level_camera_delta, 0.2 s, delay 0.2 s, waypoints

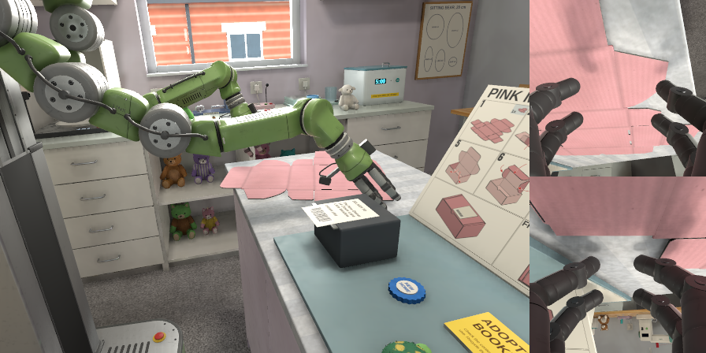R 263 323 694, 66 74 -8, 12 0 99, 30, tips 18 -23 147, 18 23 147, -18 23 147, -18 -23 147. L -34 290 1052, 41 90 -11, 27 0 96, 69, tips 18 43 147, 18 -43 147, -18 -43 147, -18 43 147. Base. Camera 1208, -2 35 94, 100 5 0

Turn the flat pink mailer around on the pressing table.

R491511495500500500501t500501500i500500500m500500500r500500500 L500500500500500500501t500500500i500500500m500500500r500500500 B500500500
